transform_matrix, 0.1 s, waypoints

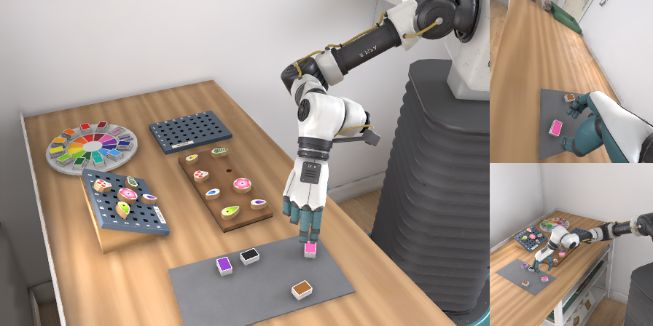R 481 -443 73, 0 0 -100, 99 -13 0, 42, tips 15 18 125, 24 75 126, 6 75 125, -10 40 66, -21 39 60. Base. Camera 1154 -503 703, -81 -8 -58, -11 99 1
matrix: 0.131 0.991 -0.004 0.481 0.991 -0.131 -0.003 -0.443 -0.004 -0.004 -1.000 0.073; gripper: 0.042; thumb: 0.015 0.018 0.125; index: 0.024 0.075 0.126; middle: 0.006 0.075 0.125; ring: -0.010 0.040 0.066; little: -0.021 0.039 0.060
base: 0.000 0.000 0.000

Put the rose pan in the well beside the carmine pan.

matrix: 0.074 0.997 0.001 0.483 0.997 -0.074 -0.002 -0.438 -0.002 0.001 -1.000 0.049; gripper: 0.043; middle: 0.006 0.075 0.126
